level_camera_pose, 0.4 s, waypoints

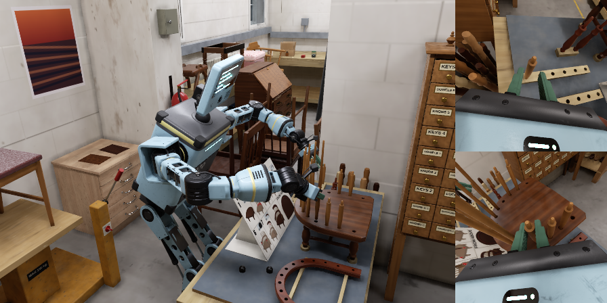R 335 705 1214, 67 58 46, 56 0 -83, 16. L 485 859 1797, 53 65 -55, -72 0 -70, 30. Base. Camera 1755, -1 39 92, 100 2 0
R584676553567558546556500417016 L621715699553565445428500430030 B500500500

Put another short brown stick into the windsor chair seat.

R584679553567558546556500417000
